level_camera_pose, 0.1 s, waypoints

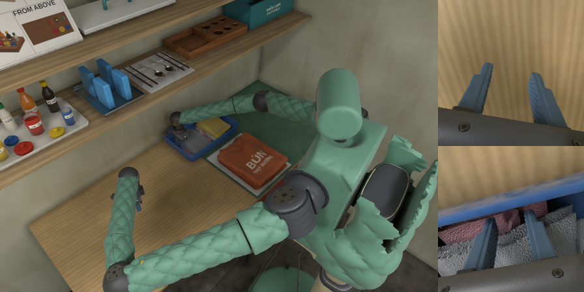R -233 1388 1400, 0 100 0, -69 0 73, 32. L -380 1268 878, 1 100 1, -39 0 92, 42. Base. Camera 1440, 0 71 71, 100 0 0
R442847600500600500431500573032 L405817469501600501461500592042 B500500500

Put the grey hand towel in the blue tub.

R441849600500600500432500574032 L405817470500600500460500592042
